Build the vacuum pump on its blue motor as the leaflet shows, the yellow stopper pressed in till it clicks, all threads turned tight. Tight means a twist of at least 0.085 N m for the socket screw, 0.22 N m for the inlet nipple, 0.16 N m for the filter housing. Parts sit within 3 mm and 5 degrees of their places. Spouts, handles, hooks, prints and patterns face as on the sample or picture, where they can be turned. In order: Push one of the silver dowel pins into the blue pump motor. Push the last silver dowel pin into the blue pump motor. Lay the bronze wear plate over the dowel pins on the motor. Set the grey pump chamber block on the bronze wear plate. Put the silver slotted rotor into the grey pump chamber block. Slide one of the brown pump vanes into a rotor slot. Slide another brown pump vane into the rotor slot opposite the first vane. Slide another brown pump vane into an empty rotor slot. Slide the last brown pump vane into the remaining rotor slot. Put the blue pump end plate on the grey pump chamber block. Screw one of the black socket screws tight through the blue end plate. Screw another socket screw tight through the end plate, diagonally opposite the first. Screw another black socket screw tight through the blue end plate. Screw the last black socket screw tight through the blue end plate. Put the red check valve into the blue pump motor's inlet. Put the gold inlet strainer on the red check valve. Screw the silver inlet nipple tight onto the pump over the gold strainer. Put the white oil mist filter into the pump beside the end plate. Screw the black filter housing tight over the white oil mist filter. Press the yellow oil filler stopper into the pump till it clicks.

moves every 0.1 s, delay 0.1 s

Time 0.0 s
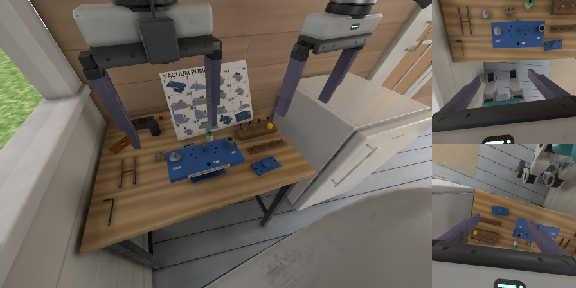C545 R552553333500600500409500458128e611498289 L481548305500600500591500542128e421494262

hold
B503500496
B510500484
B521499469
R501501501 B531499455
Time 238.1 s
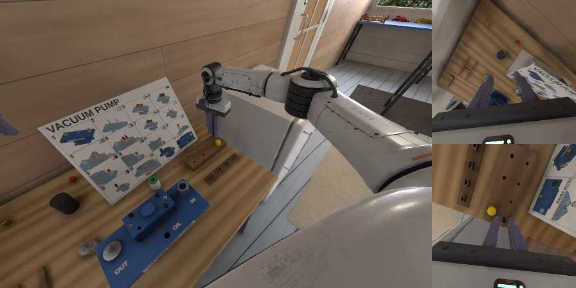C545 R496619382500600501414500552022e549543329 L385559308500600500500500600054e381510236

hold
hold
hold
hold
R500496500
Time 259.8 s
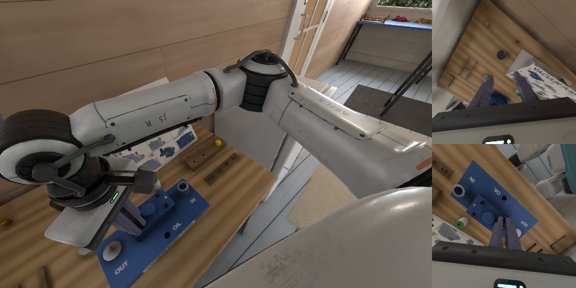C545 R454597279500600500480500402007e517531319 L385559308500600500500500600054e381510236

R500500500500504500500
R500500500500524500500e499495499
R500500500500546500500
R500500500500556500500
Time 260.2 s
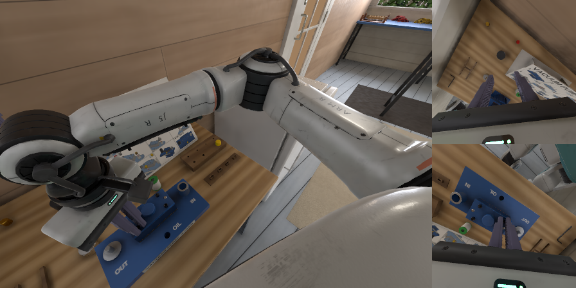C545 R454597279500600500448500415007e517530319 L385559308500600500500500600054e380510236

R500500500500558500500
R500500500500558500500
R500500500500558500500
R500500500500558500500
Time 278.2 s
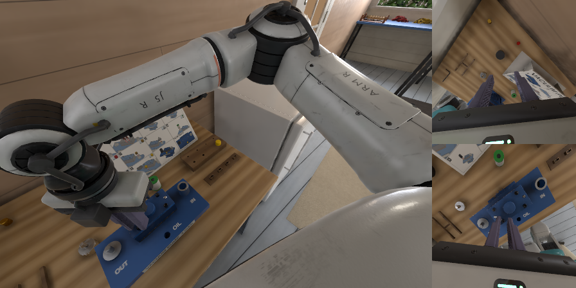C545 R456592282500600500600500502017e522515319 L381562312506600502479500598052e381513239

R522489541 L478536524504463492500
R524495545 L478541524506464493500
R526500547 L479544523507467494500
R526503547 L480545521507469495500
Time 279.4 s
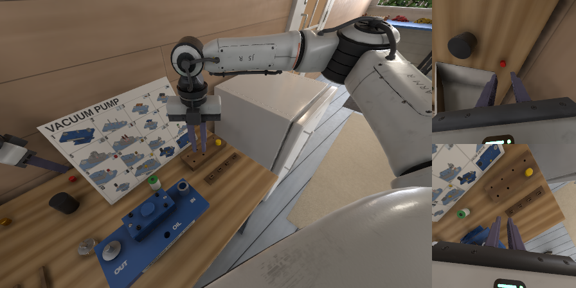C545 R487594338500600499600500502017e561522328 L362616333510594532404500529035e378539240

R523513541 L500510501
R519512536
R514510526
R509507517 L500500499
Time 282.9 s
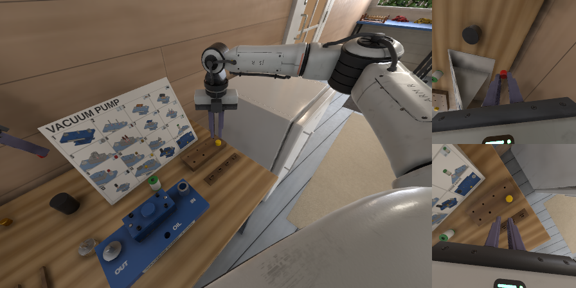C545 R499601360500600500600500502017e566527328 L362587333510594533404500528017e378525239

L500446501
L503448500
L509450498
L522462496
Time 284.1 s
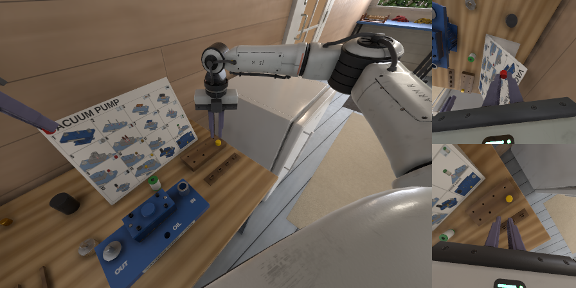C545 R499601360500600500600500502017e566527328 L403563325509594533404499527017e378511231

L550519490
L550519490e505496508
L550520489e507495511
L549520490e509496515
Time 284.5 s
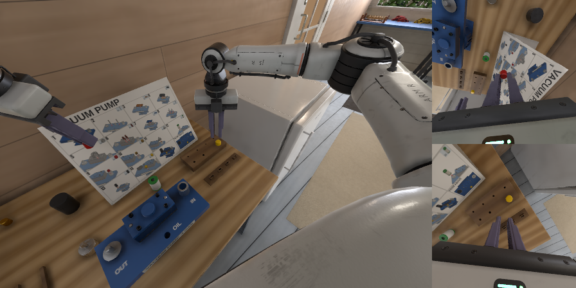C545 R499601360500600500600500502017e566527328 L422570321509594533404500527017e379511233

L549521490e511497518
L549522490
L549522490
R500500500 L548522490
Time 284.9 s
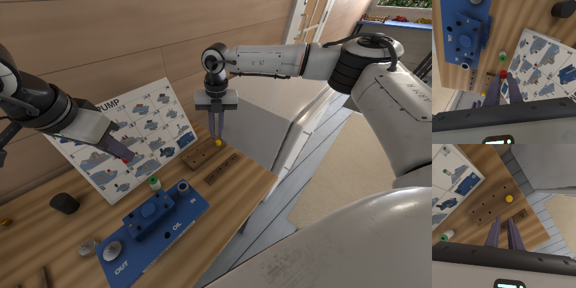C545 R499601360500600500600500502017e566527328 L446581316509594533404500528017e386509244

L548522490
L545522490
L540521491
L533518493e522501520
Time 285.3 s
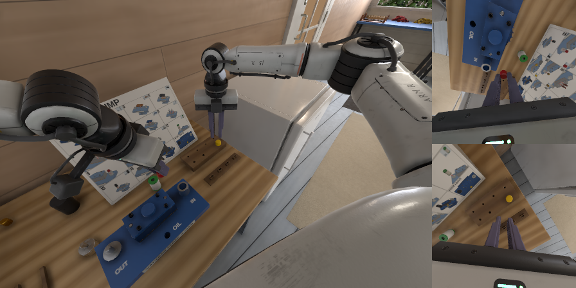C545 R499601360500600500600500502017e566527328 L466590311509594533404500528017e397510256

L523514496
L513508498
L505504499
hold
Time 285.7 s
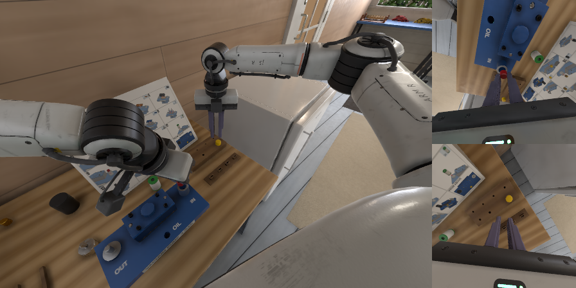C545 R499601360500600500600500502017e566527328 L475595309509594533404500528017e402510260

hold
hold
L500501500
L500503500
L500504500
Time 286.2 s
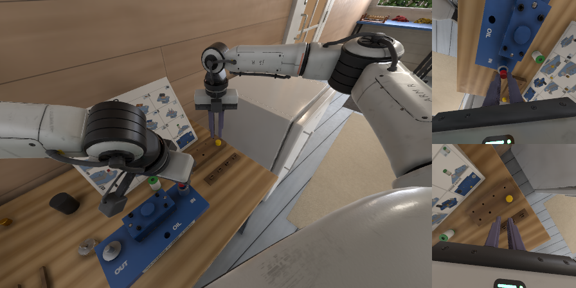C545 R499601360500600500600500502017e566527328 L475596309510594533404500528017e402510260

L500505500
L500505499
L500505499
L500505500
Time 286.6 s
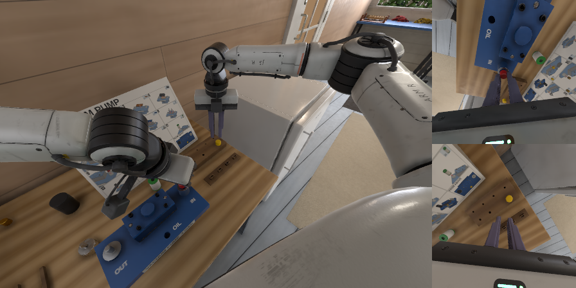C545 R499601360500600500600500502017e566527328 L475598309510594533404500528017e402511261

L500505500
L500503500
L500502500
hold
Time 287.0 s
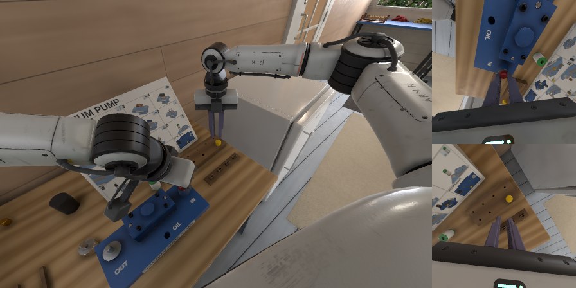C545 R499601360500600500600500502017e566527328 L475600309510594533404500528017e402512261

hold
L500500500500500500519
hold
hold
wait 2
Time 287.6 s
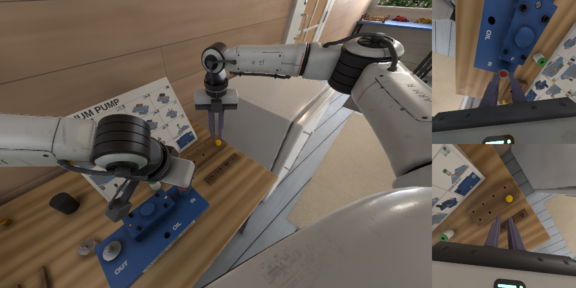C545 R499601360500600500600500502017e566527328 L475600309510594533404500528036e402512261

hold
L499499500
L493492499499500500500
L486486498498500501500
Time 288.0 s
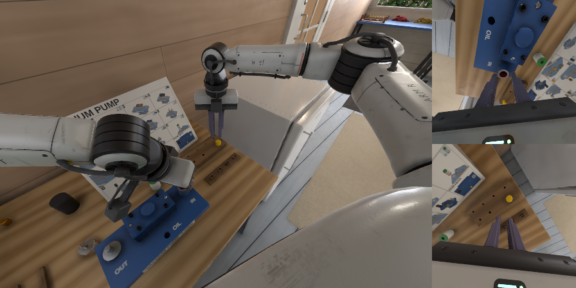C545 R499601360500600500600500502017e566527328 L474599309510594532404500528036e402512261

L475486497497500501500
L465489497496500501500
L455491498495500501500
L449492500494500502500e476500474
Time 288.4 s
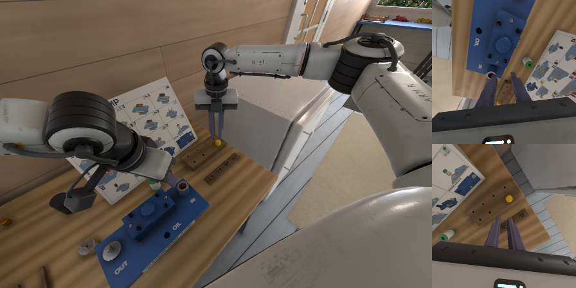C545 R499601360500600500600500502017e566527328 L462594308508596528404500528036e395510255

L447494501494500502500e478500474
L446495501494500502500
L445495502495500502500
L445496502495500502500
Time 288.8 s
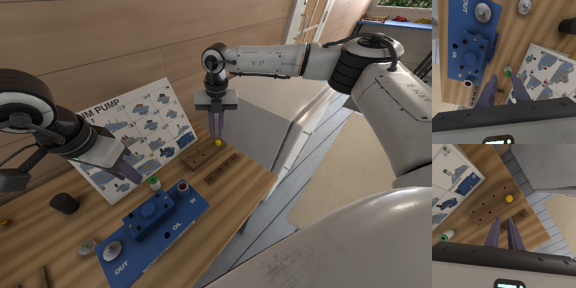C545 R499601360500600500600500502017e566527328 L436591309506598519404501528036e382513241

L445498502495500502500
L445499502496500502500
L445500502496500502500
L445501502496500502500e495503491
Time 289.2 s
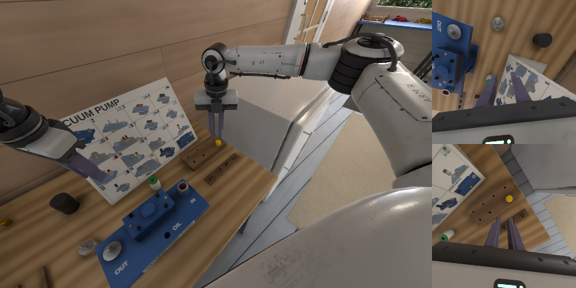C545 R499601360500600500600500502017e566527328 L412590310504599512404501528036e377516234

L445502501496500502500
L445503500497500502500
L446506499497500501500
L446508498497500501500
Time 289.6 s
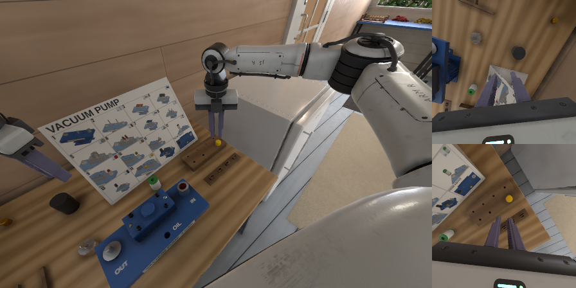C545 R499601360500600500600500502017e566527328 L391591310503600507404501528036e376518231

L446509496498500502500
L447512495498500502500
L448515493498500502500
L450518491498500501500
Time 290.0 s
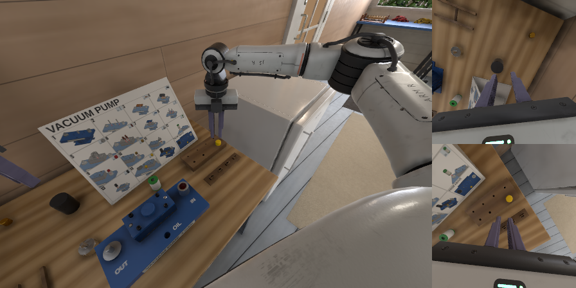C545 R499601360500600500600500502017e566527328 L365597308501600503404501528036e374524231

L452521488498500501500
L454525486e500511505
L458529484499500502500e500512502
L462530482
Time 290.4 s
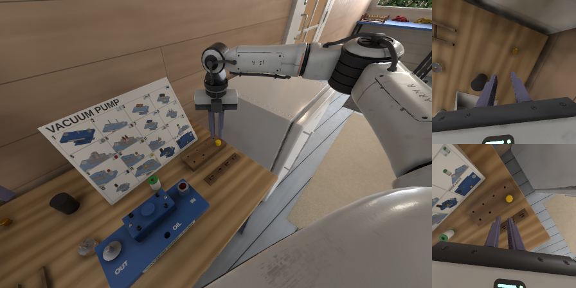C545 R499601360500600500600500502017e566527328 L345607302501600501404501528036e375529233

L470531481
L478529483
L486524488
L492517493
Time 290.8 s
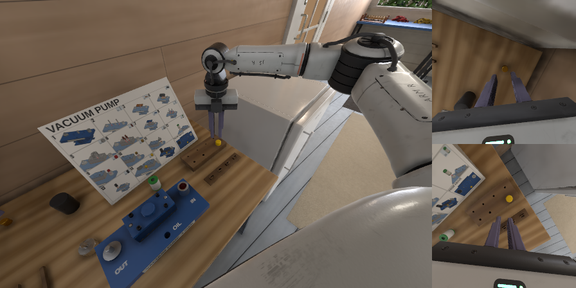C545 R499601360500600500600500502017e567527328 L335619295500600500404500528036e374535233

L497509497
hold
hold
L500500500
L500502500
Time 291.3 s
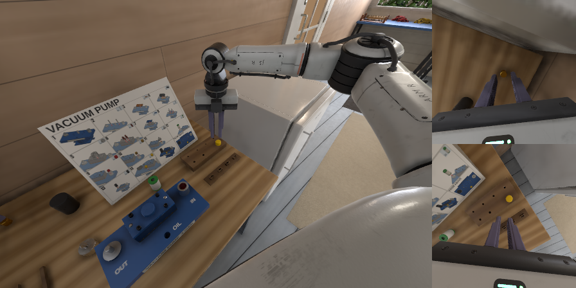C545 R499601360500600500600500502017e566527328 L333622294500600500404500528036e374537232

L501509500
L501515501
L501516501
L500513501
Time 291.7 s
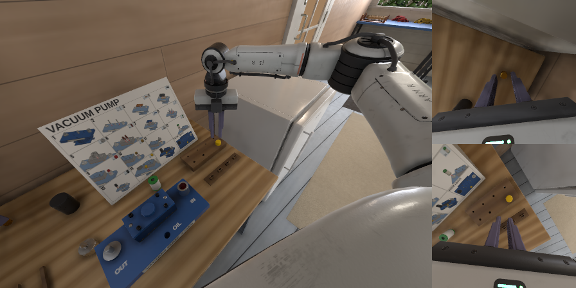C545 R499601360500600500600500502017e566527328 L334626294500600500404500528036e374540233

L500508500
hold
hold
hold
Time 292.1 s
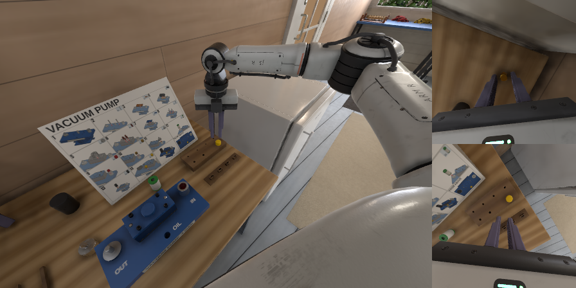C545 R499601360500600500600500502017e566527328 L334629294500600500404500528036e375541234

L500500500499500500464
hold
L500500500500500500500
hold
L500500500
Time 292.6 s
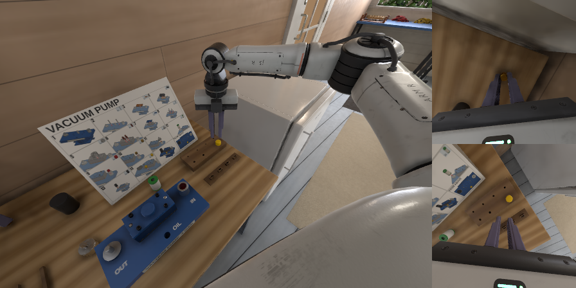C545 R499601360500600500600500502017e566527328 L334629294500600500404500528018e375541234

hold
R505499502 L503496503
R512496505 L507488507
R520496509 L514481511
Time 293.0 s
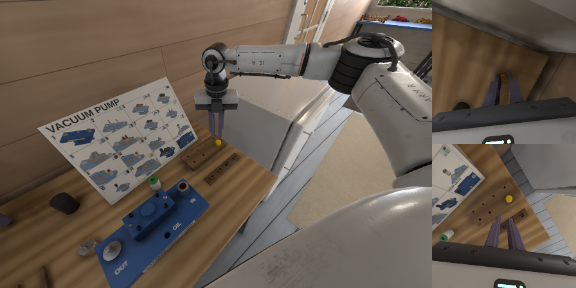C545 R500601361500600500600500502017e568527327 L335628295500600500404500528018e375540234

R526500512 L522477514
R525503512 L529476516
R520503509 L536474517
R512502505 L542474515
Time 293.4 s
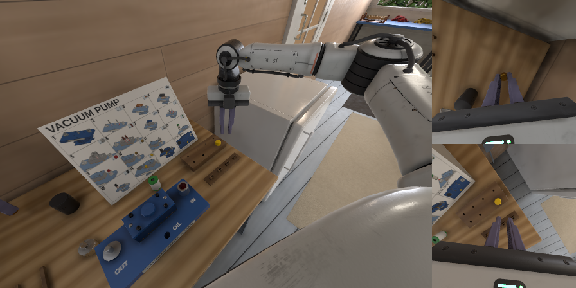C545 R510601365500600500600500502017e575528326 L345618301499600500404499528018e374533233

R505501502 L546476513
L547478510
L549480508e502484500
L550481506e503485502
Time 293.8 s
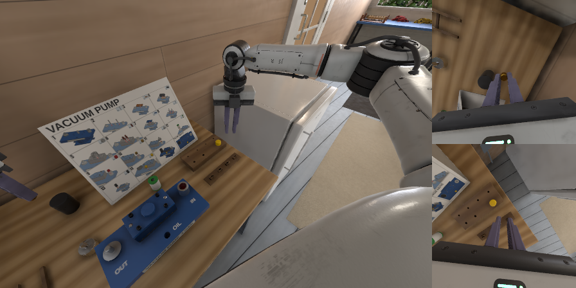C545 R513601366500600500600500502017e576528326 L362609306499600500404499528018e374528233

L551483504e504486504
L551485502e505487505
L551486501
L552487500
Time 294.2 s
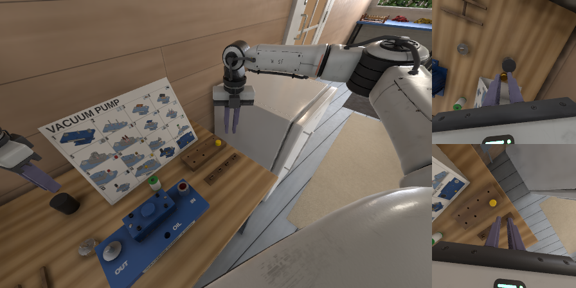C545 R513601366500600500600500502017e576528326 L387600308499600500404499528018e377520235

L552488500
L552490499
L553491499
L553492499
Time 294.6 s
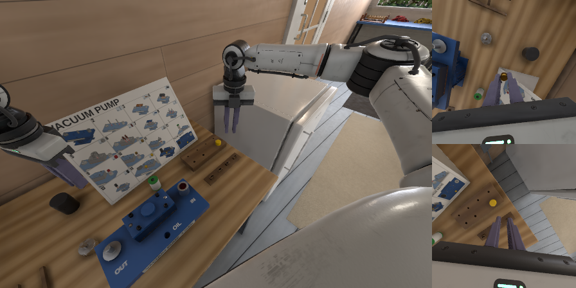C545 R513601366500600500600500502017e576528326 L410596307499600500404499528018e381516240

L553493498e516488519
L553494498
L553495499
L553496500
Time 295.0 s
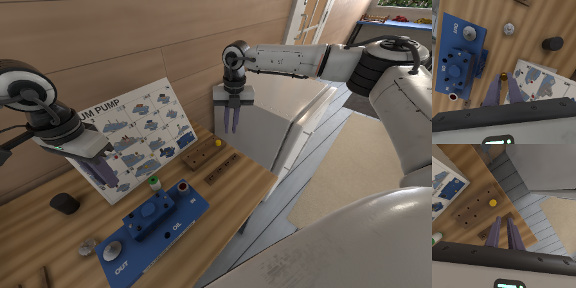C545 R513601366500600500600500502017e576528326 L430593306499600500404499528018e387513247

L553496500
L553498501
L552500502e532495524
L547502503e532496521
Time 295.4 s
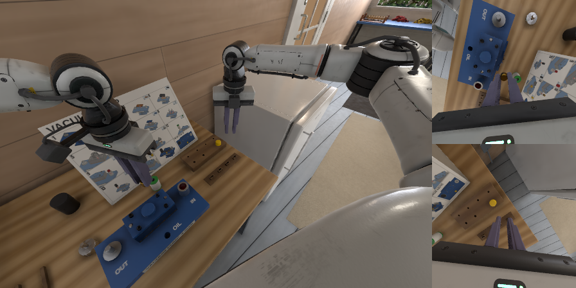C545 R513601366500600500600500502017e576528326 L456592306499600500404499528018e402510260

L541504504
L532506503
L521509503
L512508502
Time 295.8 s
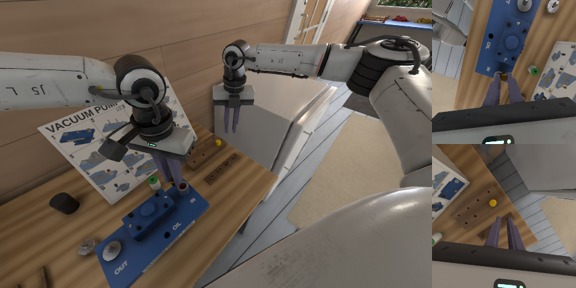C545 R512601366500600500600500502017e576528326 L472593307499600500404500528018e413510267

hold
hold
hold
hold
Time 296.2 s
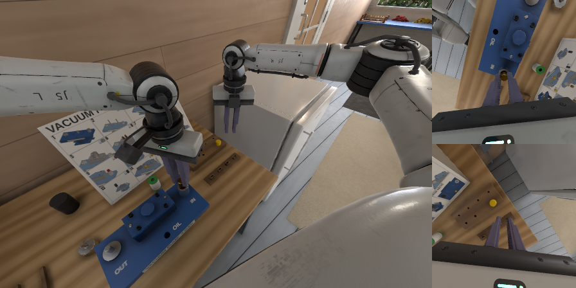C545 R513601366500600500600500502017e576528326 L474595308500600500404500528018e413511268

L500501501
L500502501
L500504500
L500505500
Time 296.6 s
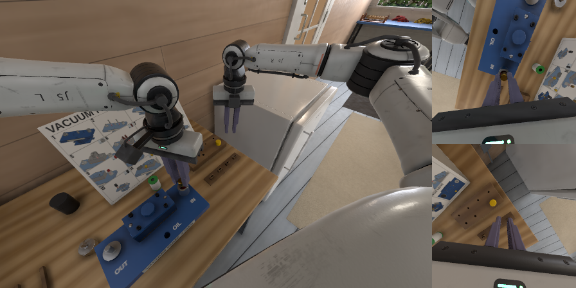C545 R513601366500600500600500502017e576528326 L474596308500600500404500528018e413511268

L500505500
L500505500
L500505500
L500505500
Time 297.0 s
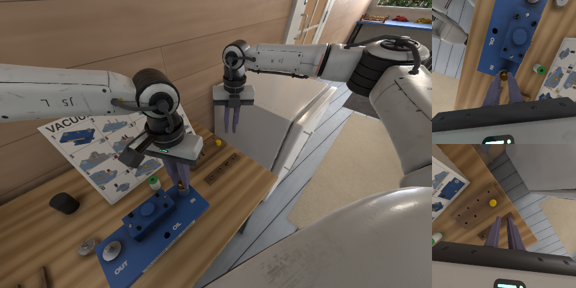C545 R513601366500600500600500502017e576528326 L475598308500600500404500528018e414512268

L500507500
L500506500
L500505500
hold
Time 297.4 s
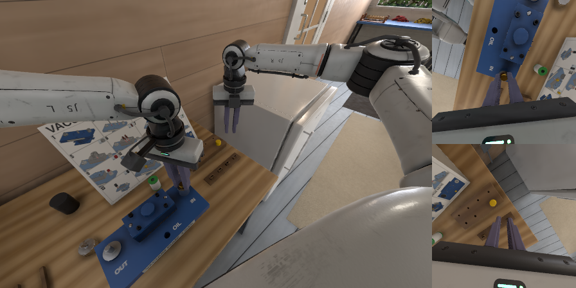C545 R513601366500600500600500502017e576528326 L475600308500600500404500528018e414513269

hold
hold
L500500500500500500540
hold
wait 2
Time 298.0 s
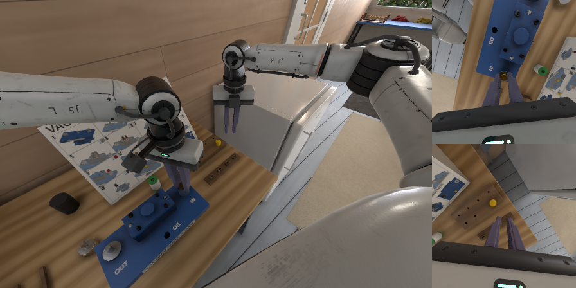C545 R513601366500600500600500502017e576528326 L475601308500600500404500528028e414514269

hold
hold
L497495500
L492486499499500500500
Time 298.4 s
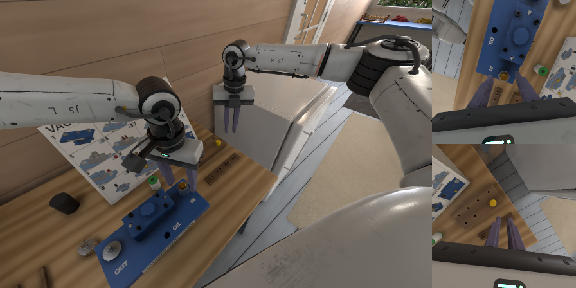C545 R513601366500600500600500502017e576528326 L475601308500600500404500528058e414514269

L481482497497500500500
L467484495496500501500
L457489492495500502500
L451494487493500502500
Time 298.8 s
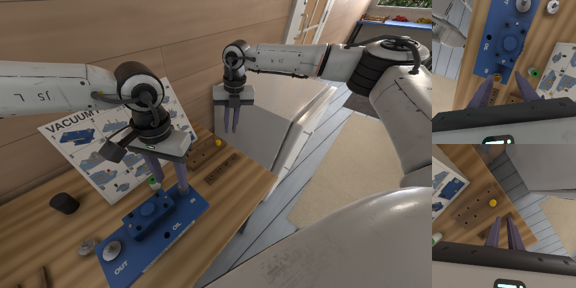C545 R513601366500600500600500502017e576528326 L464594306499600496404500528058e405511263

L449498483492500502500
L450502481492500502500e475500480
L451505479493500503500
L452507477493500503500
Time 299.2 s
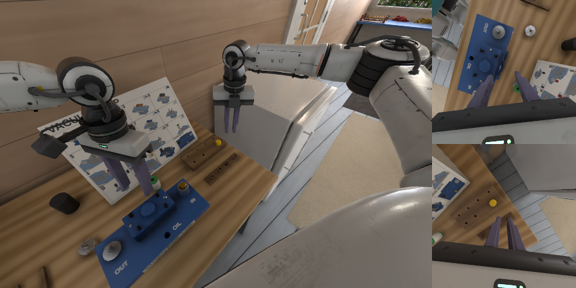C545 R513601366500600500600500502017e576528326 L445593300497599486404501528058e396512256

L454510474493500502500
L455513473493500502500
L458517471493500503500
L461522471493500503500
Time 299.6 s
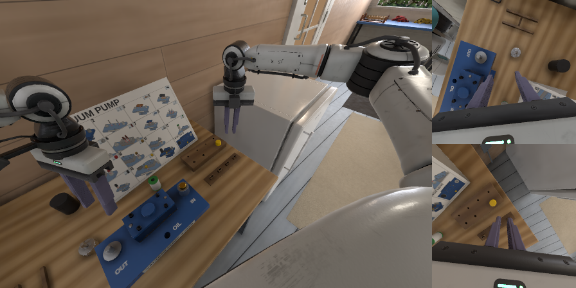C545 R513601366500600500600500502017e576528326 L422599288493597475404501528058e383516244

L467526473494500502500
L475528478496500501500e490511488
L484526485497500501500
L492522492
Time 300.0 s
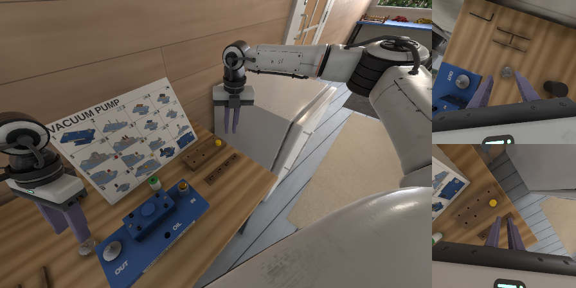C545 R513601366500600500600500502017e576528326 L409610277491594468404501528058e378521238

L497515497
hold
hold
hold
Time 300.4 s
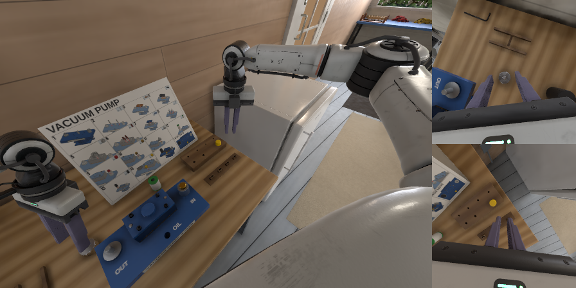C545 R513601366500600500600500502017e576528326 L408615276491594467404500528058e378523239

L500500500
L500502500
L501509500
L501517500
L501520500
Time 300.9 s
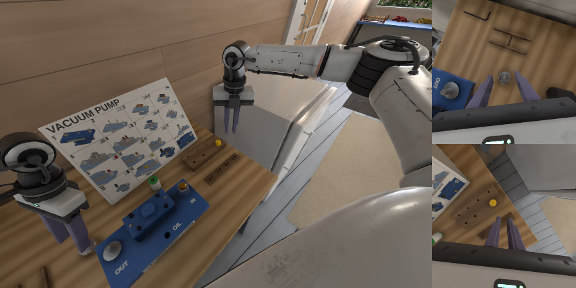C545 R513601366500600500600500502017e576528326 L408618276491594467404500528058e378525240

L500519500
L500518500
L500518500
L500517500
